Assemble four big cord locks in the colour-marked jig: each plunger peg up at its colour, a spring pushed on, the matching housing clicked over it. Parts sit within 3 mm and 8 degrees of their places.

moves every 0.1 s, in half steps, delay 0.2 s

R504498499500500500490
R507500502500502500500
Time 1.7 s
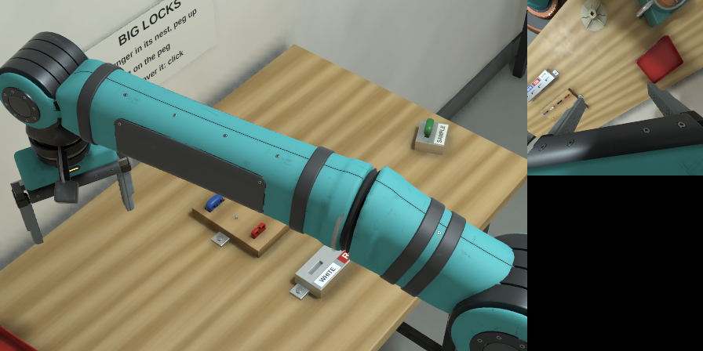C546 R435710433500600500410500457110

R512506508500506500486
R525516523500514500500
R541528536500524500490
R561542554500534500500
R580556571500542500489
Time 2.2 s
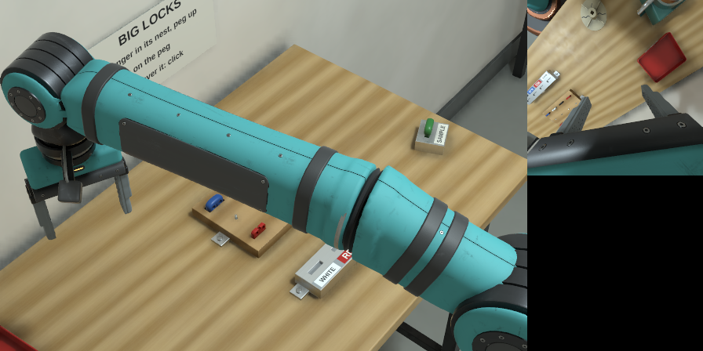C546 R437713436500600500407500462080

R594568587501550502500
R604576596500556500490
R607580599502560499500
R610582600502564499490
R610584602502564499500
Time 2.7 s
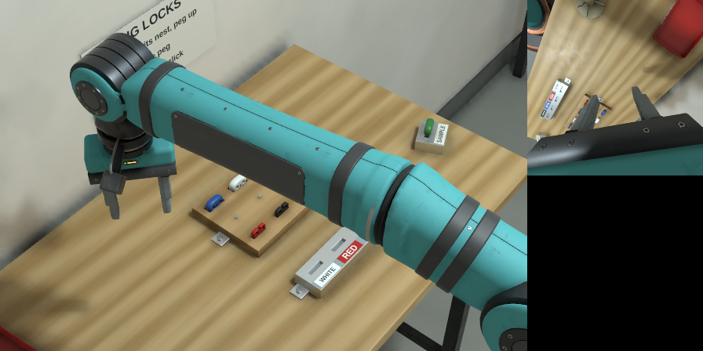C546 R454726452500600499400500494059

R610584602502566499490
R610588600502564499500
R604594596502562499490
R597604588502558499500
R584614578501554497489
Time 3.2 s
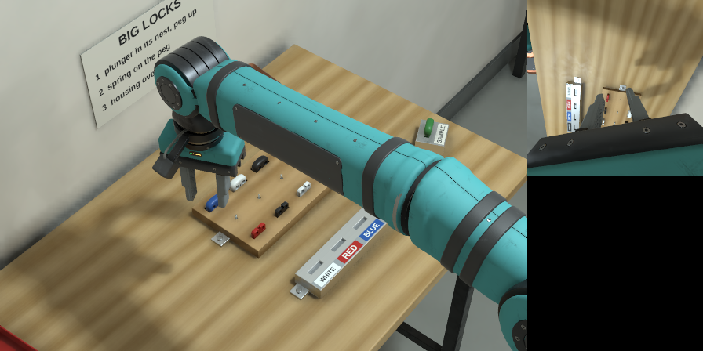C546 R474743472499600500407499537029

R567616560501546497500
R548608542501536497500
R531588525502526499500
R518564513502516499500
R508540505
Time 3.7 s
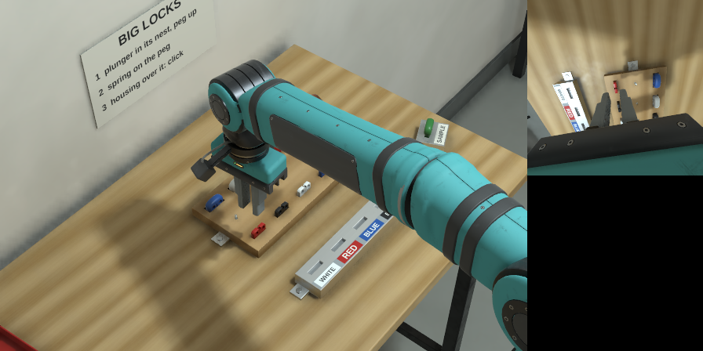C546 R487764483500600500422500562018

hold
hold
hold
hold
hold
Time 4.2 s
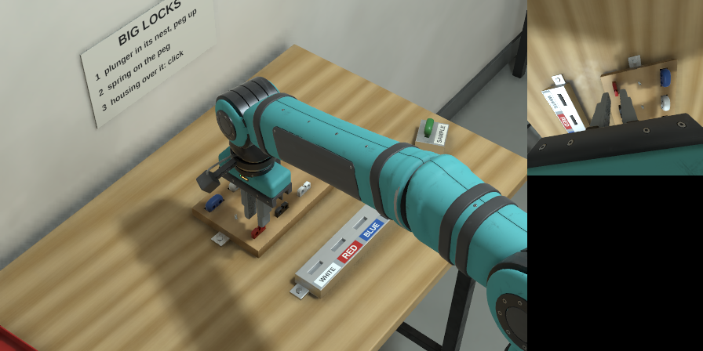C546 R488770484500600500424500565018

hold
R501496497
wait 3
R503508501
R505520502
R505532502
R503534501
R502532499
R502526499
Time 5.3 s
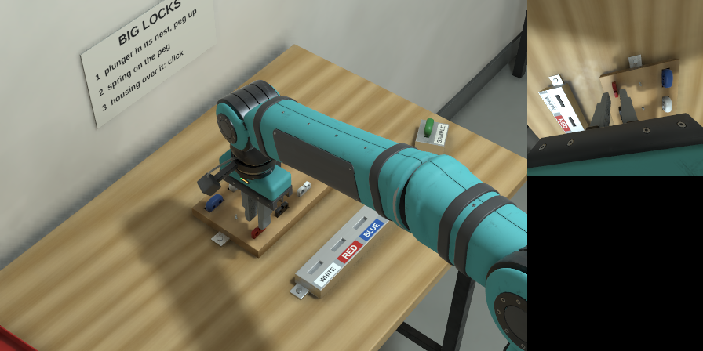C546 R488773485500600500424500565018

R502516499
hold
hold
hold
hold
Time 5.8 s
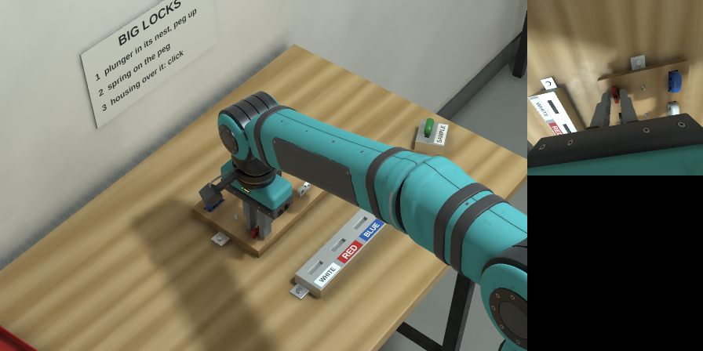C546 R488777485500600500424500565018

R501498497500500500482
hold
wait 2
R502494499
R502486499
R502472499
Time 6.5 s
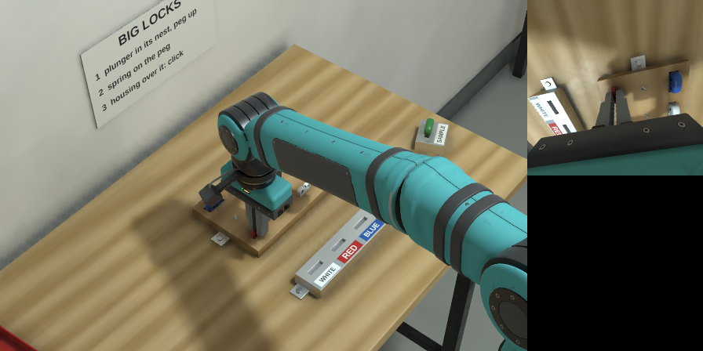C546 R488777485500600500424500565006

R502460499
R509454497
R527454492
R554464484
R585474477
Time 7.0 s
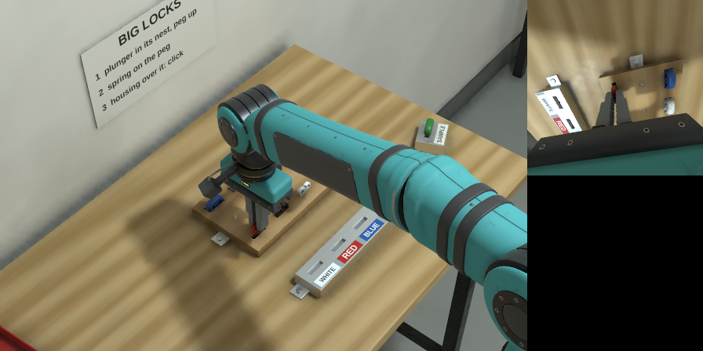C546 R489772485500600500424500565006

R607486473
R621492470
R621502470
R615514470
R591524475
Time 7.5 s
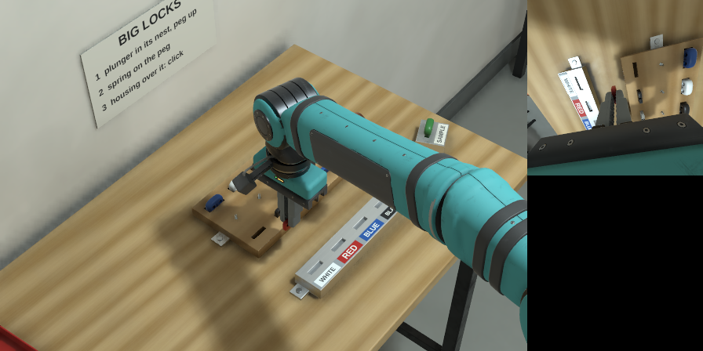C546 R506768480500600500424500565006

R562530483
R534524489
R515516494
hold
hold
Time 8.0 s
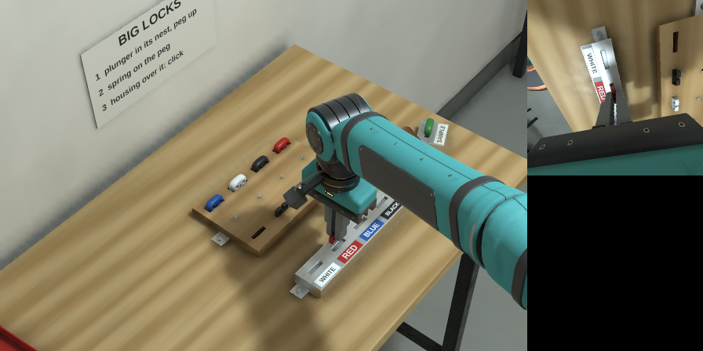C546 R520772477500600500424500565006

hold
hold
R502502499
R502506499
R500510500
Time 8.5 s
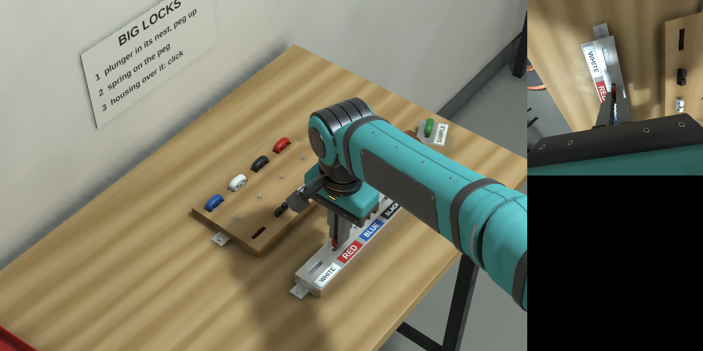C546 R521773477500600500424500565006

R500510500
R502508499
R502508499
R503508501
R503508501
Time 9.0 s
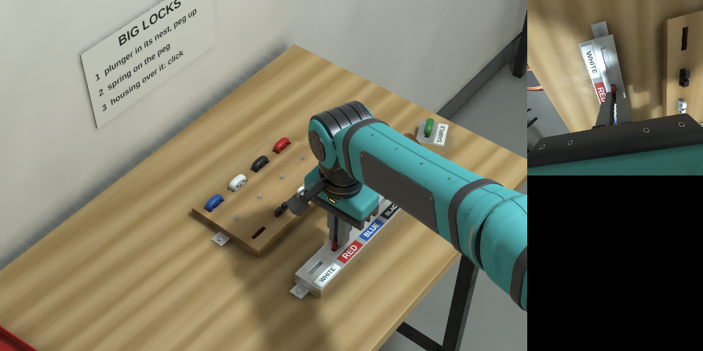C546 R521775477500600500424500565006

hold
R502502499
hold
hold
R502502499500498500512
hold
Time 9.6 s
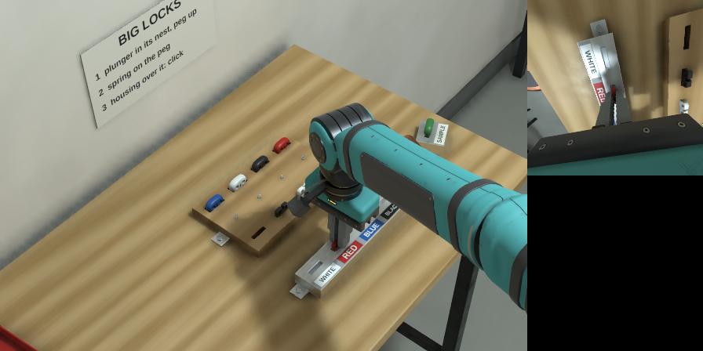C546 R521776477500600500424500565006

hold
hold
R501488497
R501476497
R496462501
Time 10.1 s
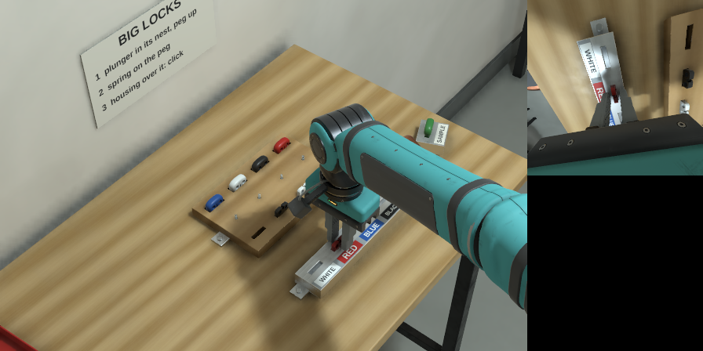C546 R521777477500600500424500565018

R486452509
R465454526
R439466548
R415480570
R398494582
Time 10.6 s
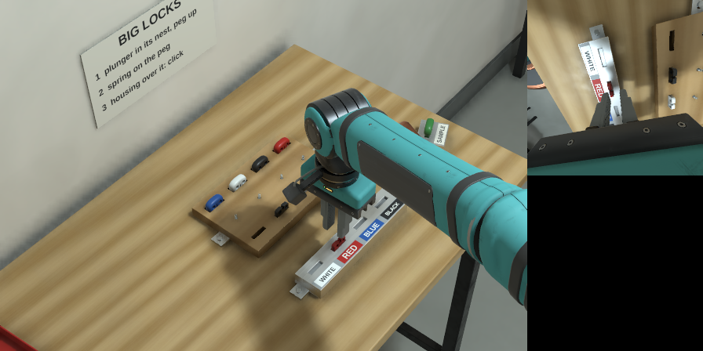C546 R517769480500600500424500565018

R400508582
R416526567
R442536545
R469540524
R486534509
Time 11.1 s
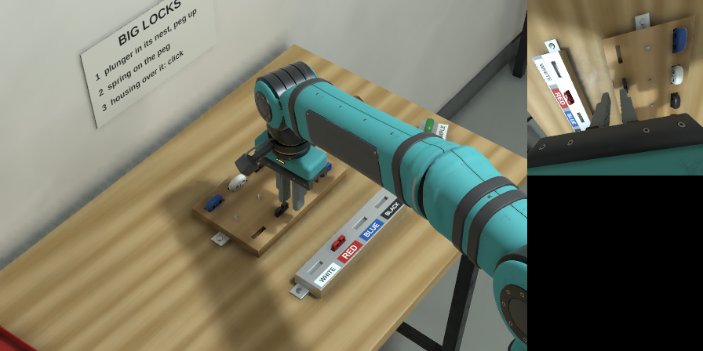C546 R500772495501600500424501565018

R496528501
R500518500
R500510500
hold
hold
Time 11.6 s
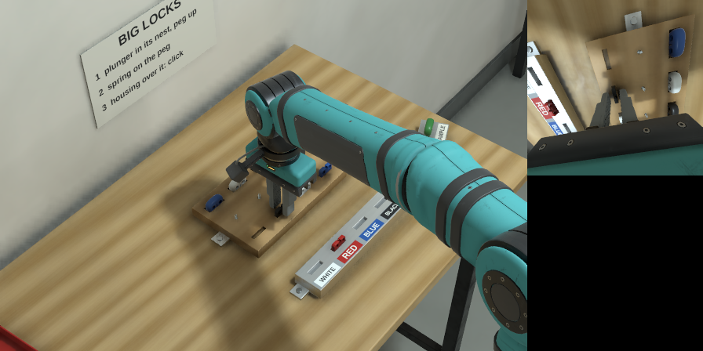C546 R498777496500600500424500565018

hold
R501498497500500500482
hold
hold
hold
hold
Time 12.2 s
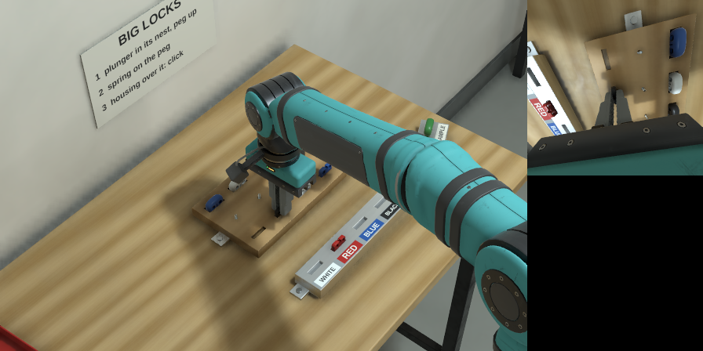C546 R498777496500600500424500565006

R502490499
R502480499
R502464499
R504454499
R524452502
R552456502
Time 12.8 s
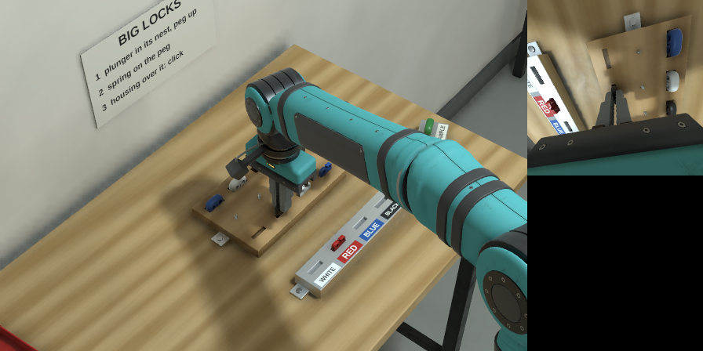C546 R498774496500600500424500565006

R591468505
R622478508
R642490509
R651496510
R649506511
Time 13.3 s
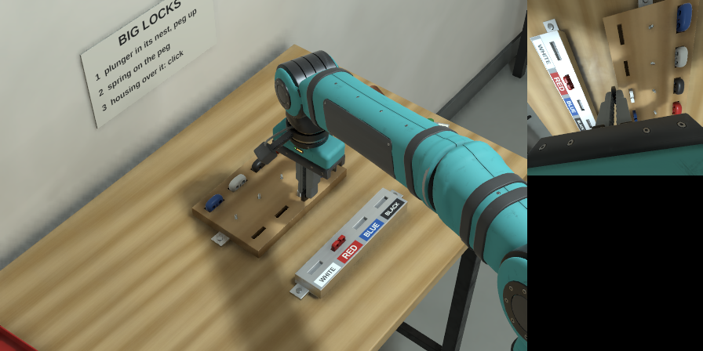C546 R514768497500600500424500565006

R639516508
R606526505
R570532504
R535526502
R515516501
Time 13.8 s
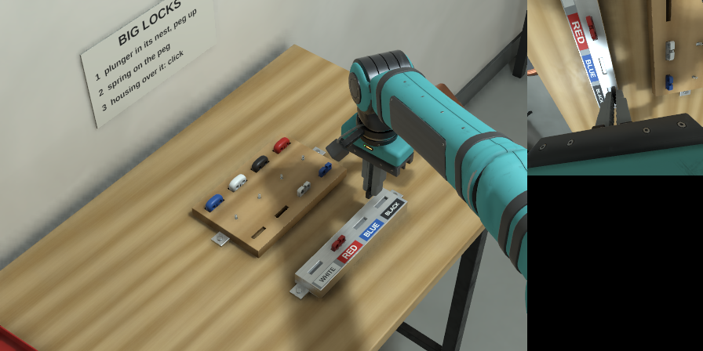C546 R538771499500600500424500565006

hold
hold
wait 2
R499502496
R499506496
R499510496
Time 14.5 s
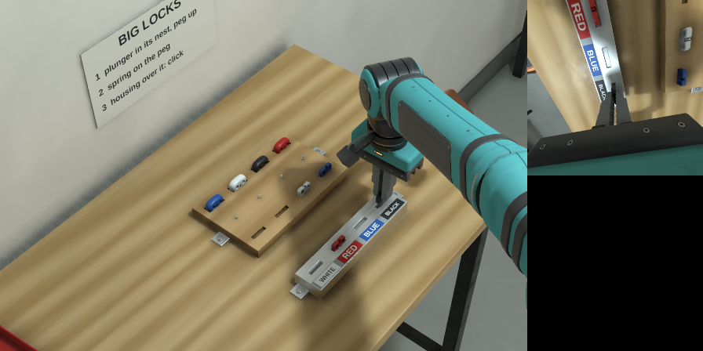C546 R540773500500600500424500565006

R499510498
R502508499
R502506499
R502506499
R502508499
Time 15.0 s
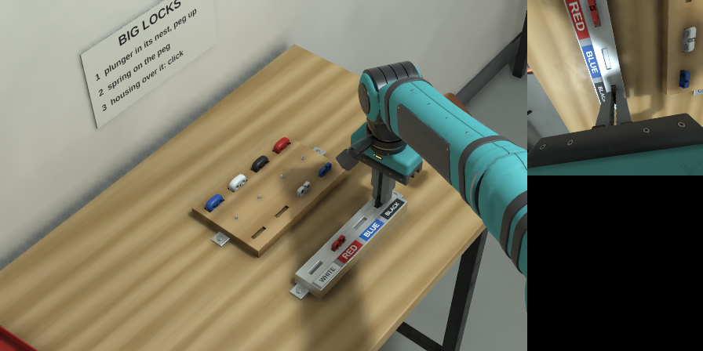C546 R540776499500600500424500565006

R502506499500502500500
hold
hold
hold
R502500499500500500512
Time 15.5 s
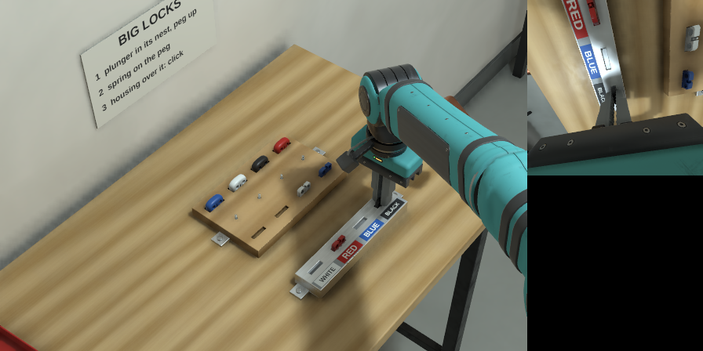C546 R540777499500600500424500565006

hold
hold
hold
R499494498
R499484498
R497470499
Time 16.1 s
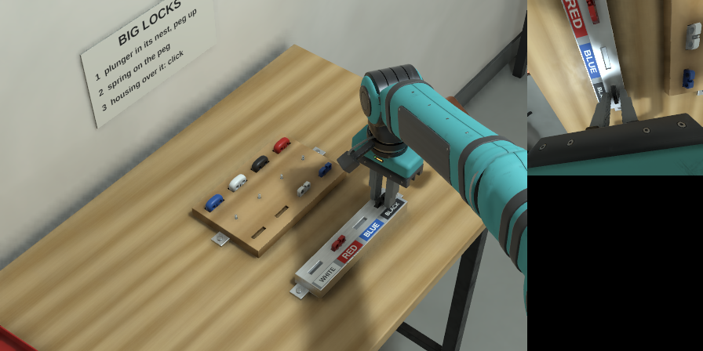C546 R540777500500600500424500565018

R491456503
R478450515
R452458537
R427472561
R406486580
